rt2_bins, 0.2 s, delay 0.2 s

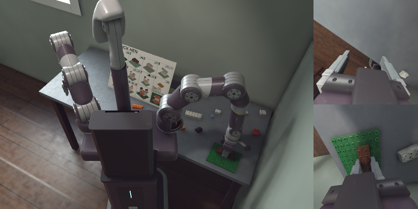R 19 -495 30, 0 0 -100, 87 -49 0, 30. L 392 359 100, 0 0 -100, 0 -100 0, 94. Base. Camera -713 -119 1252, 66 -1 -75, -1 -100 0

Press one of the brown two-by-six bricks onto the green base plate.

0 128 127 124 128 128 128 254 128 128 128 128 128 128 0 128 128 128
